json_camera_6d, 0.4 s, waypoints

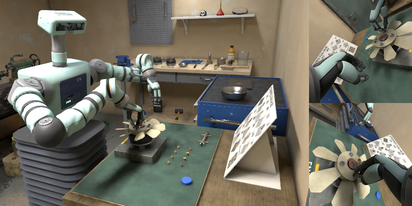R -79 93 1069, 4 95 32, 92 -16 35, 0, tips 13 33 104, 20 46 106, 5 45 105. L 0 -11 1237, 4 95 32, -54 -25 80, 16, tips 12 -25 104, 20 -53 105, 6 -54 105. Base. Camera 583, -4 -95 -32
{"right": {"position": [-0.079, 0.093, 1.069], "rotation": [-0.385, -0.280, 0.879, 0.922, -0.159, 0.353], "gripper": 0.000, "thumb": [0.013, 0.033, 0.104], "index": [0.020, 0.046, 0.106], "middle": [0.005, 0.045, 0.105]}, "left": {"position": [0.000, -0.011, 1.237], "rotation": [-0.839, 0.206, -0.504, -0.543, -0.253, 0.800], "gripper": 0.016, "thumb": [0.012, -0.025, 0.104], "index": [0.020, -0.053, 0.105], "middle": [0.006, -0.054, 0.105]}, "base": [0.000, 0.000, 0.000]}

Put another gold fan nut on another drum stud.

{"right": {"position": [-0.078, 0.098, 1.070], "rotation": [-0.385, -0.280, 0.879, 0.922, -0.159, 0.353], "gripper": 0.000, "thumb": [0.013, 0.044, 0.100], "index": [0.018, 0.038, 0.102], "middle": [0.005, 0.040, 0.103]}, "left": {"position": [0.000, -0.011, 1.238], "rotation": [-0.839, 0.206, -0.504, -0.543, -0.253, 0.800], "gripper": 0.016, "thumb": [0.012, -0.025, 0.104], "index": [0.020, -0.053, 0.105], "middle": [0.006, -0.054, 0.105]}, "base": [0.000, 0.000, 0.000]}
